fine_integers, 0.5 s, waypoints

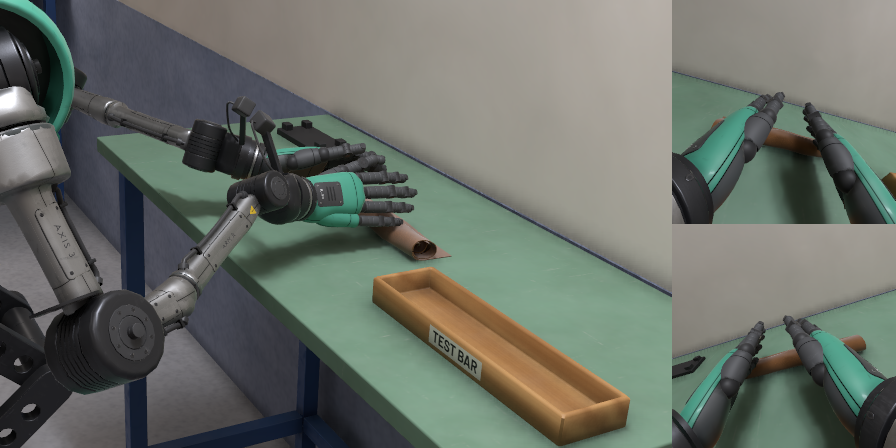R 568 -49 903, 44 74 -52, 90 -40 19, 29, tips 56 104 74, 27 143 97, 4 153 102, -18 145 98, -38 125 82. L 576 -62 904, 39 -76 -51, -92 -34 -20, 30, tips 55 -104 75, 27 -143 96, 4 -153 102, -18 -145 98, -36 -121 87. Base. Camera -148 -1313 1427, 46 81 -36, 88 -48 5
56820,-4890,90254,-19690,-14423,-12693,2935,5564,10399,7432,2686,14345,9665,442,15323,10164,-1756,14461,9767,-3763,12495,8247,57637,-6162,90402,19072,-14950,12520,2985,5528,-10358,7469,2701,-14341,9637,449,-15346,10171,-1778,-14489,9767,-3639,-12148,8748,0,0,0

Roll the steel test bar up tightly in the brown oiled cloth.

62432,-4859,89255,-19658,-14271,-12593,2903,5567,10394,7438,2662,14381,9633,437,15325,10161,-1731,14517,9704,-4250,12053,8739,63229,-6514,89474,19029,-14789,12438,2998,5549,-10325,7434,2706,-14342,9634,454,-15352,10163,-1733,-14532,9706,-4380,-12403,8023,-28,-30,-3
